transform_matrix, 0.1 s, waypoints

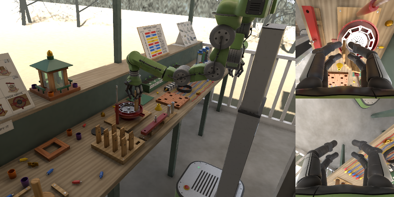R 112 -584 202, 0 0 -100, 72 69 0, 35, tips 18 -26 147, 18 26 147, -18 26 147, -18 -26 147. L 537 280 192, -2 -1 -100, 100 0 -2, 14, tips 18 15 147, 18 -15 147, -18 -16 147, -18 16 147. Base. Camera -179 1259 785, 48 -76 -44, -83 -55 5
right matrix: -0.694 0.720 0.000 0.112 0.720 0.694 0.000 -0.584 0.000 0.000 -1.000 0.202; gripper: 0.035; thumb: 0.018 -0.026 0.147; index: 0.018 0.026 0.147; middle: -0.018 0.026 0.147; ring: -0.018 -0.026 0.147
left matrix: -0.003 1.000 -0.022 0.537 1.000 0.003 -0.008 0.280 -0.008 -0.022 -1.000 0.192; gripper: 0.014; thumb: 0.018 0.015 0.147; index: 0.018 -0.015 0.147; middle: -0.018 -0.016 0.147; ring: -0.018 0.016 0.147
base: 0.000 0.000 0.000

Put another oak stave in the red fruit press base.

right matrix: -0.703 0.712 0.001 0.112 0.712 0.703 0.003 -0.584 0.001 0.002 -1.000 0.202; gripper: 0.037; thumb: 0.018 -0.027 0.147
left matrix: -0.003 1.000 -0.023 0.535 1.000 0.003 -0.008 0.283 -0.008 -0.023 -1.000 0.215; middle: -0.018 -0.016 0.146; ring: -0.018 0.016 0.146
